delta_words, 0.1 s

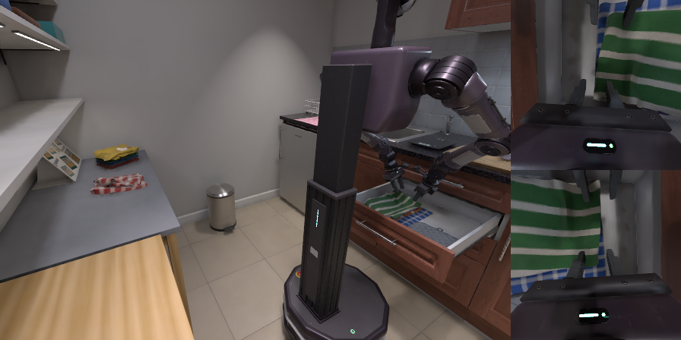R 852 653 1141, 5 90 43, 85 -27 46, 40. L 812 659 1251, 42 89 -18, -84 31 -44, 36. Base. Camera 1356, -1 39 92, 100 2 0

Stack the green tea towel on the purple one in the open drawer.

R left 6 up 17 near 3 tipright 1 L left 4 up 20 near 2 tipright 1 B500500500
